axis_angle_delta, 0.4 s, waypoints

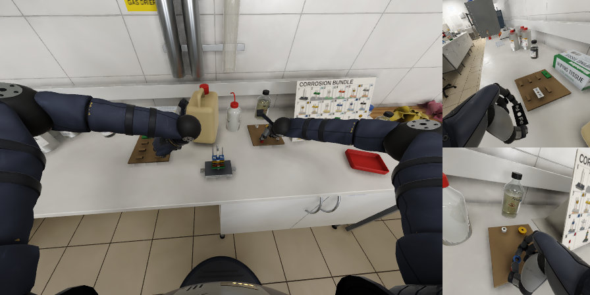R 695 -234 39, 21 31 -93, 82 -57 0, 5, tips 18 32 106, 18 60 108, 6 44 65, -10 41 58, -22 41 53. L 542 191 130, 41 2 -91, 6 -100 0, 30, tips 15 -15 125, 15 -76 125, 7 -44 66, -10 -41 58, -22 -41 53. Base. Camera 130 -2 566, 68 -2 -73, -3 -100 0

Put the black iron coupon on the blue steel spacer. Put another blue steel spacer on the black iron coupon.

right position: -1.8 -3.2 0.4; rotation: 0.00 0.00 -1.00 28.3; gripper: 0.1; thumb: 0.0 0.1 -0.1; index: 0.1 -0.5 -0.2; middle: 0.0 0.0 0.1; ring: 0.0 0.0 0.0; little: 0.1 -0.1 0.1
left position: -5.0 -14.8 5.5; rotation: 0.18 0.02 -0.98 0.5; gripper: 1.5; thumb: 0.1 -0.6 -0.1; index: 0.0 0.6 -0.1; middle: 0.0 0.0 0.0; ring: 0.0 0.0 0.0; little: 0.1 0.0 0.0
base: 0.0 0.0 0.0
